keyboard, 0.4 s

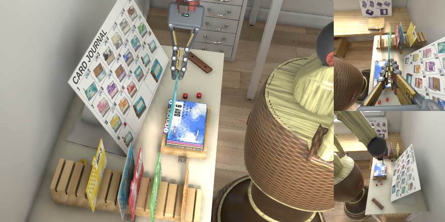R 68 847 836, -9 76 -64, -99 0 15, 2. Camera 1876, 3 77 64, 100 -5 0

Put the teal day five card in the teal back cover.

> d36 f51 w52 x2
